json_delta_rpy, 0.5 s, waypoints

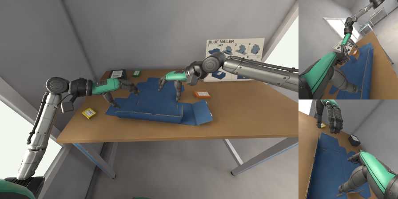R 553 3 127, 11 14 -98, 47 86 18, 88, tips 15 -6 124, 21 95 127, 4 99 125, -13 100 122, -28 98 106. L 459 179 142, 30 -42 -86, -43 74 -51, 88, tips 15 5 124, 21 -98 125, 4 -99 125, -12 -99 122, -28 -99 105. Base. Camera 155 17 419, 74 15 -65, 18 -98 -3

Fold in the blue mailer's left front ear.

{"right": {"position": {"x": 2.4, "y": 5.4, "z": -60.1}, "rotation": {"roll": -7.2, "pitch": 1.8, "yaw": -4.6}, "thumb": {"thumb_x": 0.0, "thumb_y": 0.5, "thumb_z": 0.0}, "index": {"index_x": -0.1, "index_y": 3.8, "index_z": -2.4}, "middle": {"middle_x": 0.0, "middle_y": 0.2, "middle_z": 0.0}, "ring": {"ring_x": 0.0, "ring_y": 0.2, "ring_z": 0.0}, "little": {"little_x": -0.2, "little_y": 1.7, "little_z": -0.4}}, "left": {"position": {"x": -16.7, "y": 17.1, "z": -46.7}, "rotation": {"roll": -7.4, "pitch": -1.5, "yaw": 4.1}, "grip": 0.93, "thumb": {"thumb_x": -0.1, "thumb_y": 0.2, "thumb_z": 0.2}, "index": {"index_x": 0.1, "index_y": -0.6, "index_z": 0.1}, "ring": {"ring_x": 0.0, "ring_y": -0.6, "ring_z": -0.1}, "little": {"little_x": -0.1, "little_y": -0.9, "little_z": 0.2}}, "base": {"forward": -0.1, "left": 0.1, "turn_left": 0.0}}
